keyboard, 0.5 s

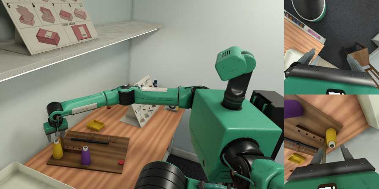R -412 738 907, -16 96 23, -81 0 -58, 60. L 43 455 193, 0 100 0, 8 0 -100, 110. Base. Camera 881, 4 43 90, 100 -8 0

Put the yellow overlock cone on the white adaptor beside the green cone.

R> a1 f51 s1
